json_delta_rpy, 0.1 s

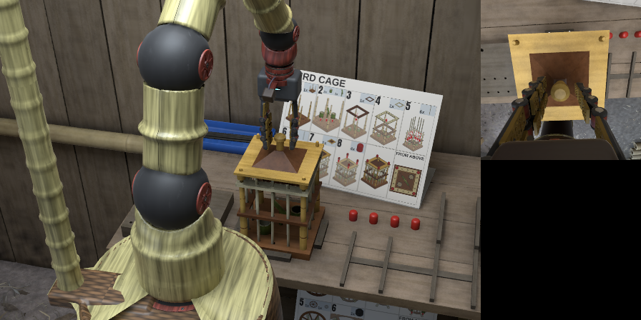R 543 -88 281, 0 1 -100, -7 -100 -1, 46. Base. Camera -889 -359 1261, 79 20 -58, 22 -97 -4

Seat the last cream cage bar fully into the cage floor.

{"arm": {"position": {"x": 0.1, "y": -0.9, "z": -0.7}, "grip": 0.04}}
